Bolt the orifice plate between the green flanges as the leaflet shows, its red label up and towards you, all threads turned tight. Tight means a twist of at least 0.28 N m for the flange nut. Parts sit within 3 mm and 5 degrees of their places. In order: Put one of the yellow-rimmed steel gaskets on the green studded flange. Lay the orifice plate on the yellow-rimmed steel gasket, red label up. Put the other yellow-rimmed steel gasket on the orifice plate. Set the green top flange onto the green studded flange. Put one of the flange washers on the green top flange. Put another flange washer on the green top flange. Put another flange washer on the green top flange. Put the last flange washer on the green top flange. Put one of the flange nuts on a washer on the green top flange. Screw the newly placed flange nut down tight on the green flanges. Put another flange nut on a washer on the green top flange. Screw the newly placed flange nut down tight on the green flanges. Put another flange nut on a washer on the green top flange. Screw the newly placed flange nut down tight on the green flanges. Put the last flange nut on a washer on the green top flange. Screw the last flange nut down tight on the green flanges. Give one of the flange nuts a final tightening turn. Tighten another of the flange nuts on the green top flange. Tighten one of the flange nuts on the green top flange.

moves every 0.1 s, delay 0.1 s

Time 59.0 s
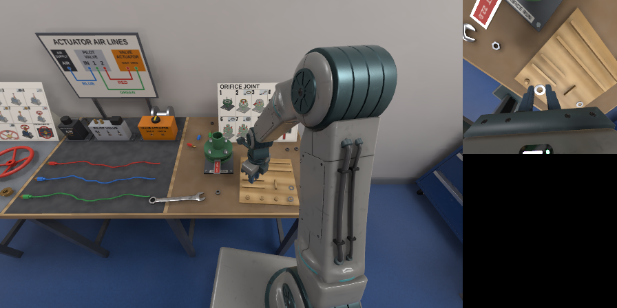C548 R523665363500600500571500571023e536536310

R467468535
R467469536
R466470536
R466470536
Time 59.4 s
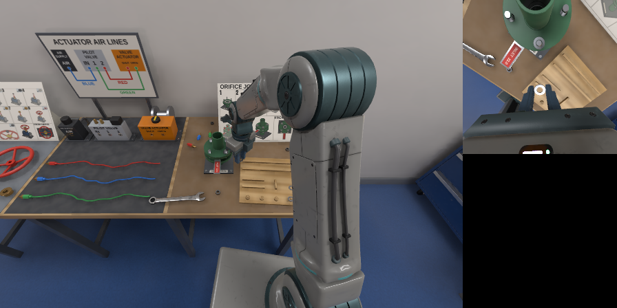C548 R509651378500600500571500570023e531538311

R465472537
R465474538
R464478539
R464483538
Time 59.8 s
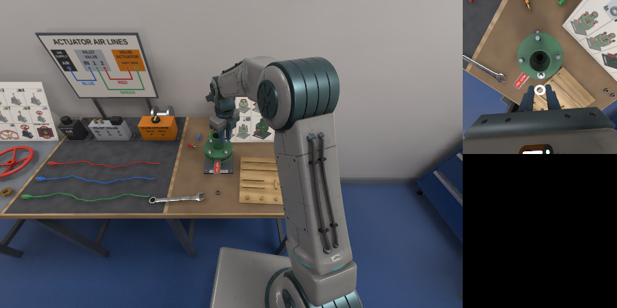C548 R495640394500600500571500570023e526543317

R468492534
R473502529
R480513522
R485520516
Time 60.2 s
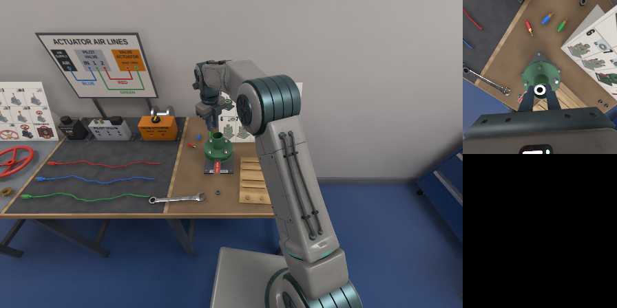C548 R482638407500600500571500570023e518555328

R491524509
R496523505
R500515502
hold
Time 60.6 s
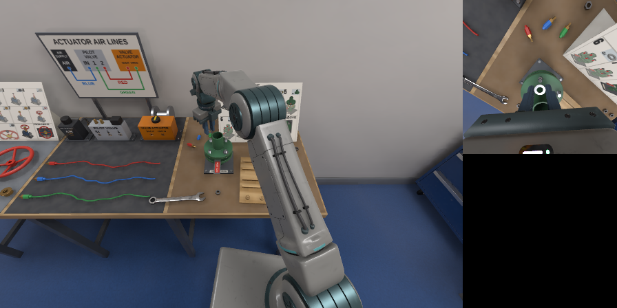C548 R479647411500600500571500570023e515563333

hold
R500500499
hold
R500500500
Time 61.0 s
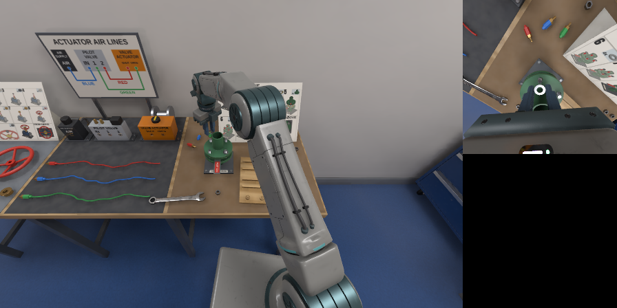C548 R479648411500600500571500570023e515563333

hold
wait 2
R500508500
R499517501
R499521501
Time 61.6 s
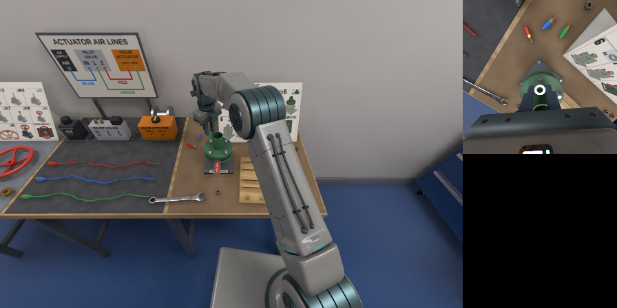C548 R479649411500600500571500570023e514564334

R500519500
R501514499
R501510500
R500507501
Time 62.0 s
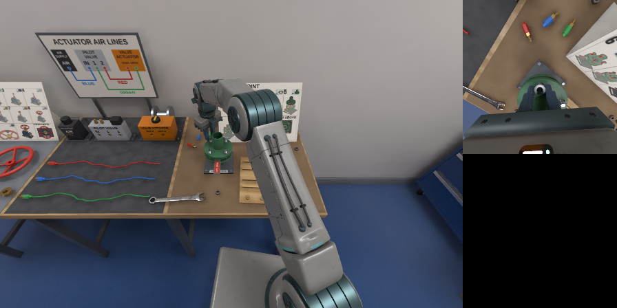C548 R478657411500600500571500570023e514567336

R500507500
R500507500
R500507500
R500504500
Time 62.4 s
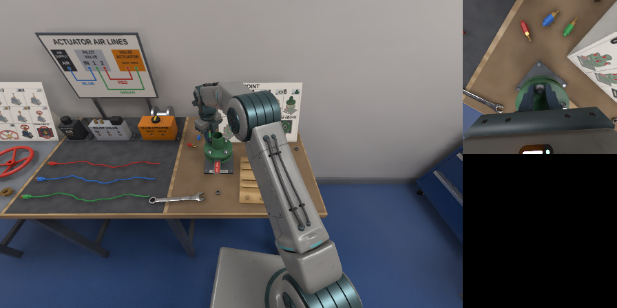C548 R478660411500600500571500570023e513568336

hold
hold
R500500500500500500510
R500500500500500500509
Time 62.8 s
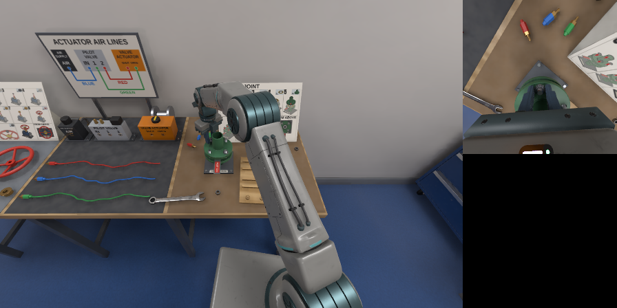C548 R478661411500600500571500570023e513568337

hold
hold
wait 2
R501487500
R501473499
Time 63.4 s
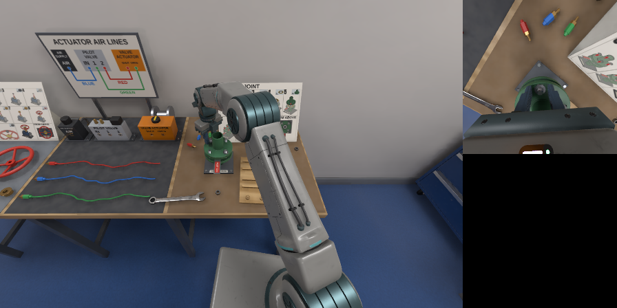C548 R478661411500600500571500570032e513568336

R503459498500499500500
R506454496500498500500
R511459495500498500500
R516469492
